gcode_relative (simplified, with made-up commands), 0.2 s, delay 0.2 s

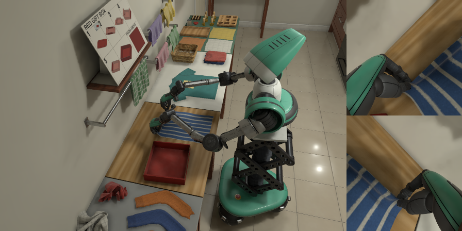R 671 -111 42, 1 -1 -100, 99 17 1, 0, tips 16 39 125, 22 52 126, 8 51 126, -13 47 122, -28 49 109. L 670 109 42, 0 0 -100, -98 17 0, 0, tips 16 -43 125, 22 -53 126, 6 -52 126, -12 -47 121, -27 -49 109. Base. Camera 193 1238 1303, 22 -70 -68, -97 -25 -6

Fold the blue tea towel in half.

T1 G91 G1 X-13.2 Y0.1 Z14.2 A0.0 B-1.3 C-0.1 S0.0
T2 G91 G1 X-12.0 Y0.1 Z15.6 A0.0 B-1.1 C0.0 S0.0
